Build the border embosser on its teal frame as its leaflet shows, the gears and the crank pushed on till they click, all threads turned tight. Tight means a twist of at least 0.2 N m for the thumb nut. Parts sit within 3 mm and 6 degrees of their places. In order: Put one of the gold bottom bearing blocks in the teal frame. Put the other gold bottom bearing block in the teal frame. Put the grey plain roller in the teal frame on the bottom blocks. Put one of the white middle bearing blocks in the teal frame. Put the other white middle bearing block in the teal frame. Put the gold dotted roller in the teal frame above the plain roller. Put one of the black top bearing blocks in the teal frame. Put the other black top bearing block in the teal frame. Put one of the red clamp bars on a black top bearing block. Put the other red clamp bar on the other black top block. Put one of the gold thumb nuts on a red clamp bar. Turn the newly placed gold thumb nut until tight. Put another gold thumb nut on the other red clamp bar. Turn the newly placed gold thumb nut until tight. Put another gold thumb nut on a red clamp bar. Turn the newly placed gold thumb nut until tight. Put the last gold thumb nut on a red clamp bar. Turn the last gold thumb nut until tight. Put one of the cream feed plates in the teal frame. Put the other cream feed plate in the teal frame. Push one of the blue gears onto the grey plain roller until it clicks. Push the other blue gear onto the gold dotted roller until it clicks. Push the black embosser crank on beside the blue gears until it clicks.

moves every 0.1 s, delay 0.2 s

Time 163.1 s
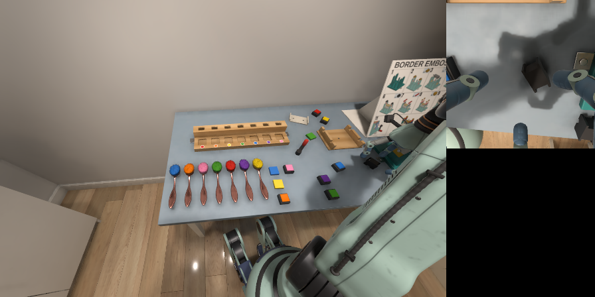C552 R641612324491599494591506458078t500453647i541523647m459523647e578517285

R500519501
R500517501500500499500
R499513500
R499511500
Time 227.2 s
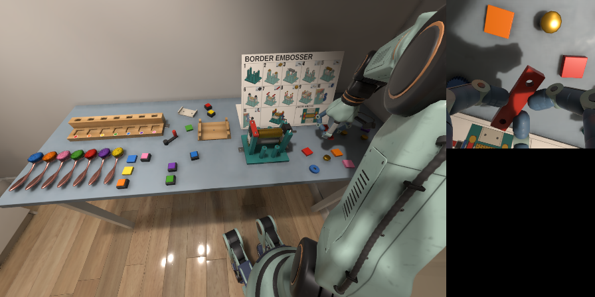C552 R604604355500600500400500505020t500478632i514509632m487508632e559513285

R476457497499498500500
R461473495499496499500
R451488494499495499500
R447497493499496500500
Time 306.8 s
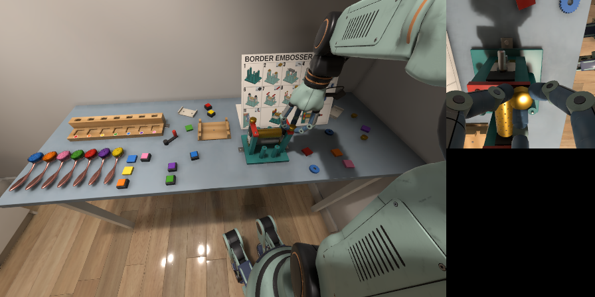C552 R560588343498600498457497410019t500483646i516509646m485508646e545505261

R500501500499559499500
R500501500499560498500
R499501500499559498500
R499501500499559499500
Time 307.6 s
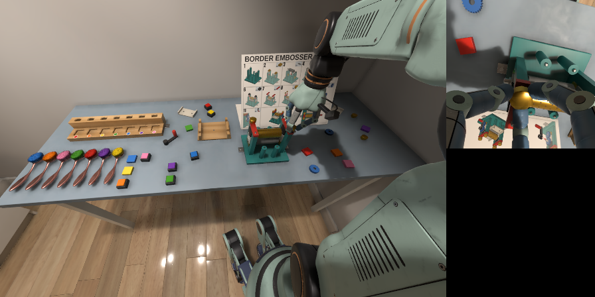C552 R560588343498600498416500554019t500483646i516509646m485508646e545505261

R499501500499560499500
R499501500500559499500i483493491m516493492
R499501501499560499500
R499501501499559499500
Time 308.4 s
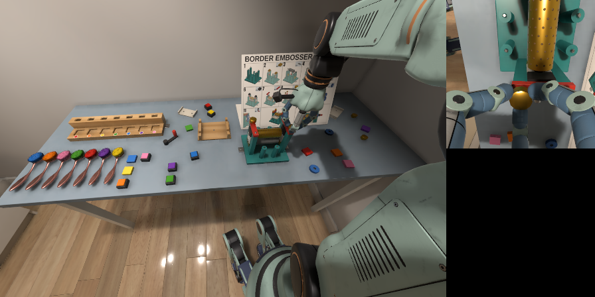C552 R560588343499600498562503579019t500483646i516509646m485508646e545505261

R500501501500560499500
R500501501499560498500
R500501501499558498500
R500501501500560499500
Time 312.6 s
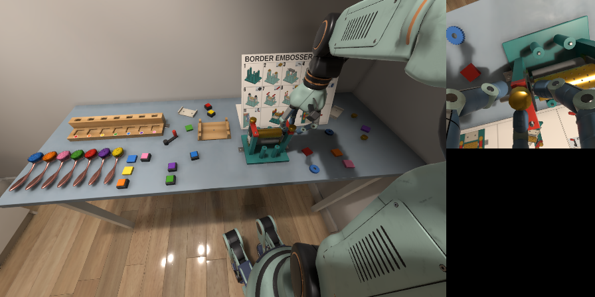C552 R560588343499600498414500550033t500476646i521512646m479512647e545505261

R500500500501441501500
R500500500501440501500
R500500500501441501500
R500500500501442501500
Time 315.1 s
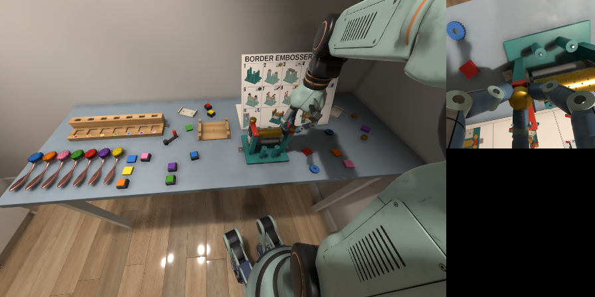C552 R560589343499600498439501579019t500482646i516509646m485508646e545505261

R499500500499558499500
R499500500499559498500
R499499500499559498500
R499500500500559499500
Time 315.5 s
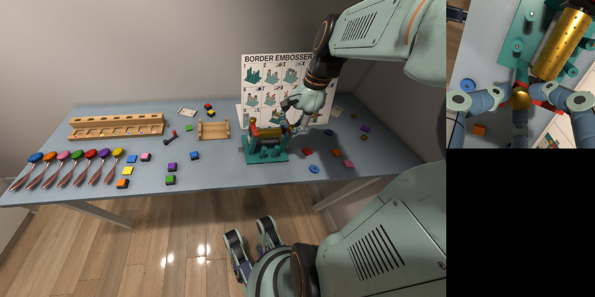C552 R560589343498600498523503597019t500482646i515509646m485508646e545505261

R499500500500558499500
R499499500499559499500
R499500501499559499500
R499500501499559498500
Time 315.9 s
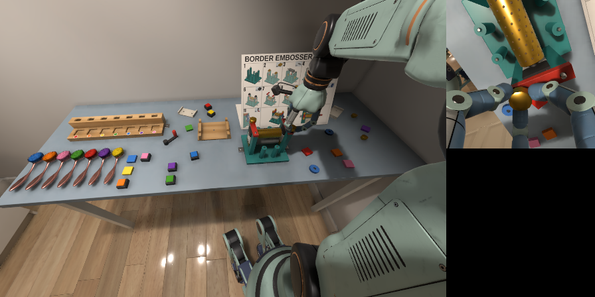C552 R560589343498600498594502533019t500482646i515509646m485508646e545505261

R499499501499559498500i487491492
R499500501499558499500
R500500501500559499500
R500499501500559498500
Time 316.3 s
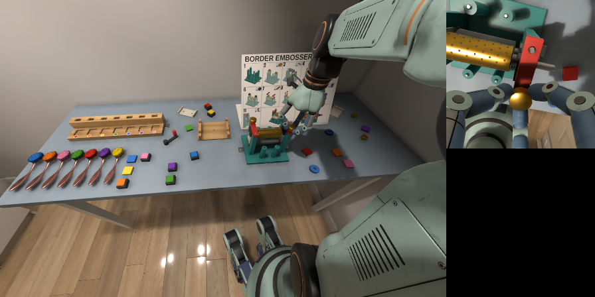C552 R560589343499600497590500457019t500482646i515509646m485509646e545505261

R500499501499559498500
R500500501499555499500
R500500501500535499500
R500499500500513499500m515490491
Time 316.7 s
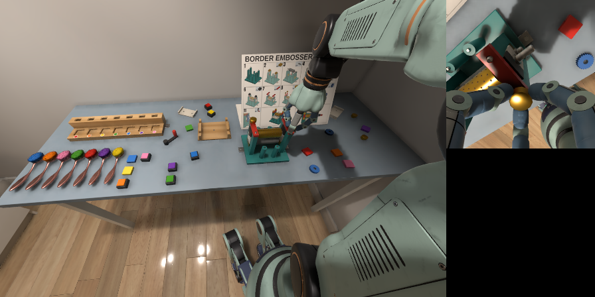C552 R560589343498600497515498401019t500482646i516509646m485509646e545505261

R500499500500502500500
hold
hold
hold
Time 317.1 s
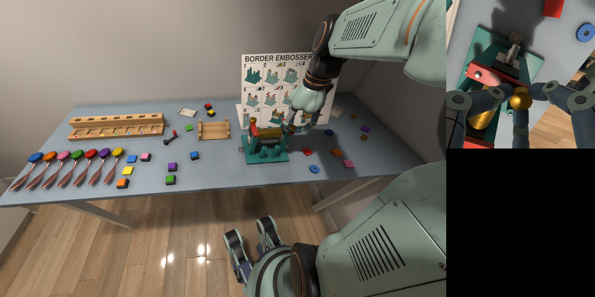C552 R560589343498600498504498400019t500482646i516509646m485509646e545505261

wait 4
Rt500506498i493496497m508495496
Rt500499500i499500500m501500500
Rt500498500i502501500m498501500
Rt500496500i503502500m496502500
hold
Ri502501500
Rt500498500m497501500
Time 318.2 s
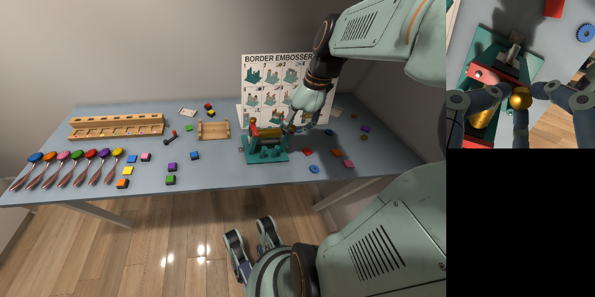C552 R560589343498600498504498400026t500479646i518511646m483510647e545505261

Ri501501500m498501500
R500500500500487500500t500498500i501501500m498501500
R500500500500463501500
R500500501501447501500i501500500
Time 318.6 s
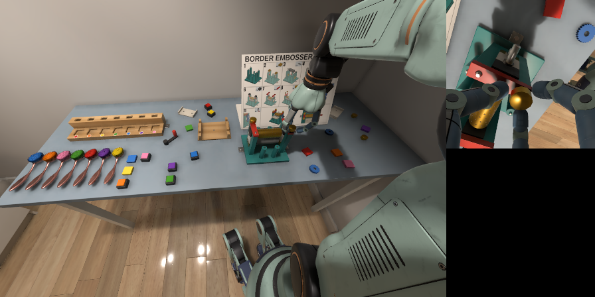C552 R560589343498600497512498401031t500476646i520512646m480512647e545505261

R500500501501441502500
R500499500501441502500
R500500500501442501500
R500500499501441501500
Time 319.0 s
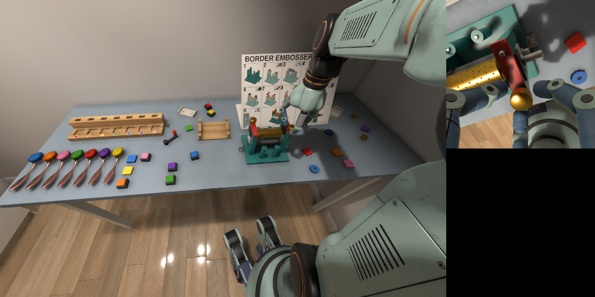C552 R560588343498600498588500452032t500476646i521512646m479512647e545505261

R500500500500440502500
R500500500500441502500
R500500500501442502500
R500500500501441501500
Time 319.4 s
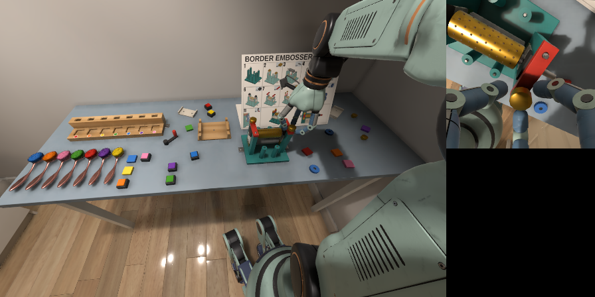C552 R560589343499600497592502538032t500476646i521512646m479512647e545505261

R500500500501441501500
R500500500501440502500
R500500500501442502500
R500500500500441501500
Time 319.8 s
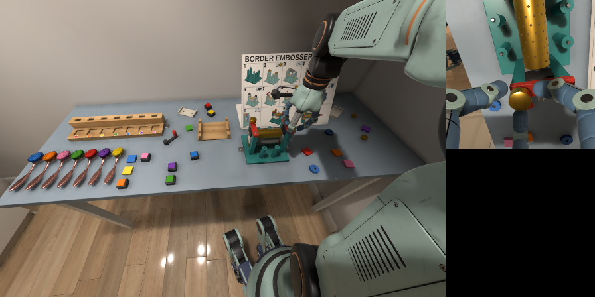C552 R560588343498600498528502596032t500476646i521512646m479512647e545505261

R500500500500441501500
R500500500501441501500
R500500500501440502500
R500500500501441502500
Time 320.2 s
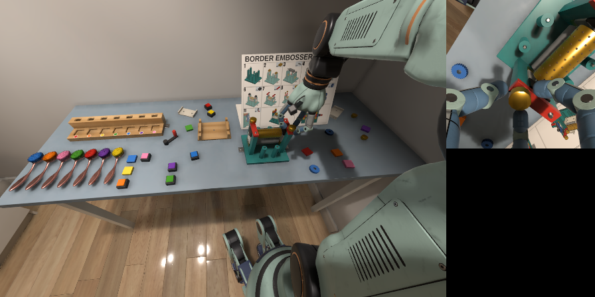C552 R560588343499600498443501582032t500476646i521512646m479512647e545505261

R500500500501442501500
R500500500501441501500
R500500500501441501500
R501500500501441501500
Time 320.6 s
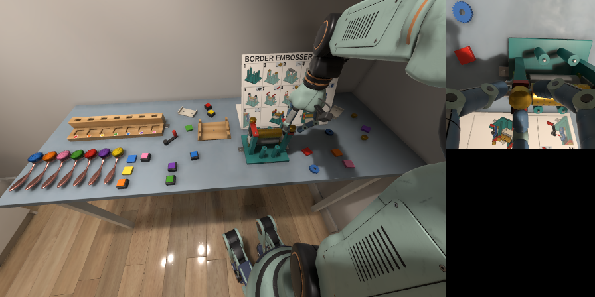C552 R560589343498600498400498507032t500476646i521512646m479512647e545505261

R500500500501441501500
R500500500500441501500
R500500500500441501500
R500500500501455501500t500504500i496498500m504498500
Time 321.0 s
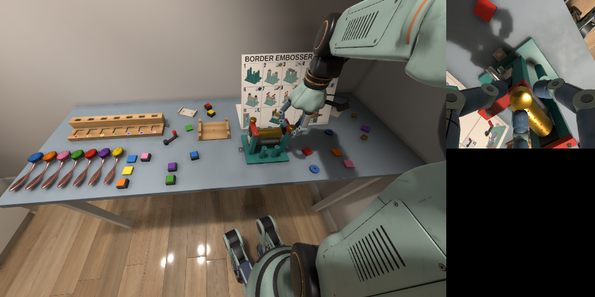C552 R560589343498600497424497435032t500476646i521512646m479512647e545505261

R500500500501477501500
Rt500504500m504498500
Rt500504500i496498500m504497500
Rt500504500i496498500m504497500
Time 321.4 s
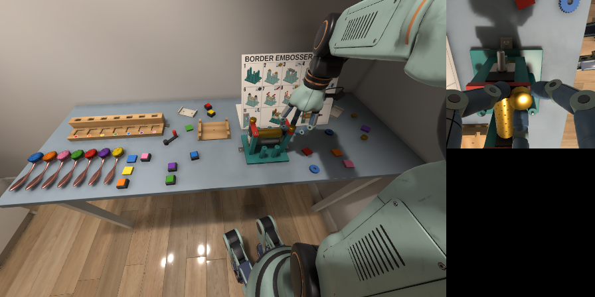C552 R560589343498600498457497410025t500480646i518510646m483510647e545505261

Rt500504500i501500500m505497500
Rt500502499i496498498m504498498
Rt500507497i490494495m510494494
Rt500508496i487493494m512493493
hold
R500500500500513499500m511494494
R500500500499537499500
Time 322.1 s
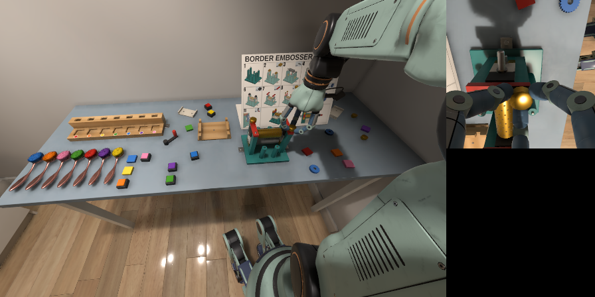C552 R560589343498600498454497411020t500482646i516509646m485509647e545505261

R500500500499553499500
R500500500499559499500t500508496i488494494m512493494
R500500500499559498500t500509496i486493493m513492493
R500500500499559498500t500511495i485492492m514492492
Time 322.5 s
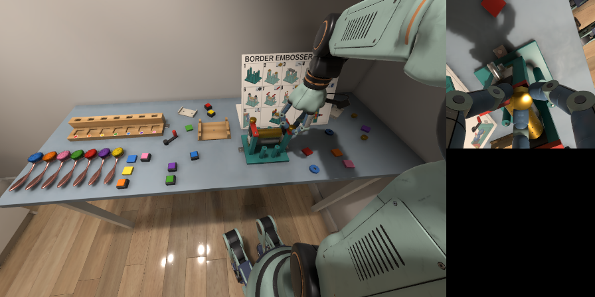C552 R560589343498600498405498469020t500482646i516509646m485509646e545505261

R500500500500559499500i484492491m515491491
R500499500500560499500
R500499500499559499500
R500500500499559499500
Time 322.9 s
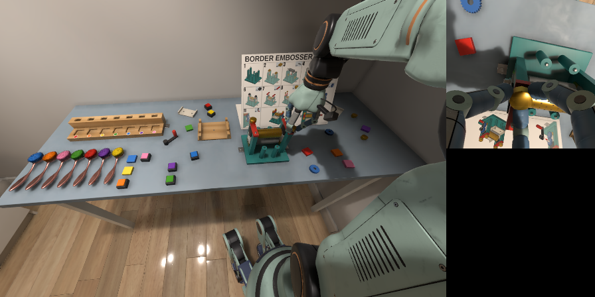C552 R560589343498600498416500555019t500482646i516508646m485508646e545505261

R499499500499559499500
R499499500499559499500
R500500500499559499500
R499499500499559498500t500512494i484494492m515492492
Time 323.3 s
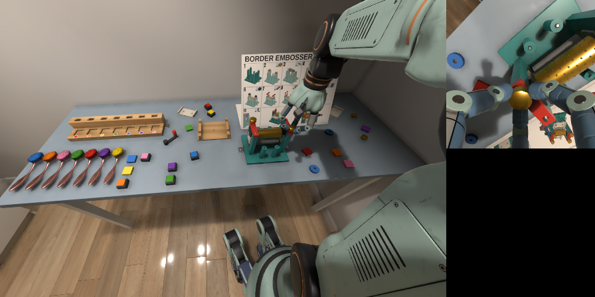C552 R560589343498600498479502598019t500482646i516508646m485508646e545505261

R499499500499559498500
R499500500499558499500
R500499500500559499500
R500499501500559499500
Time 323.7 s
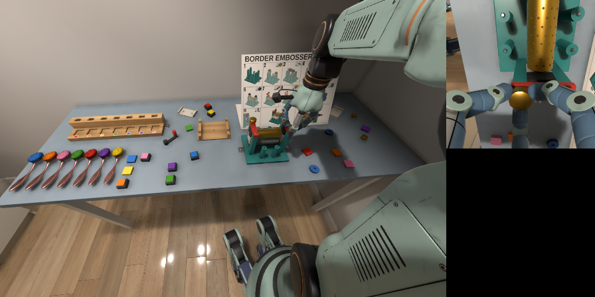C552 R560589343499600497570503571019t500482646i515509646m485508646e545505261

R500500501499560499500
R500499501499559499500
R500499501499559498500
R500499500499559498500i486492493
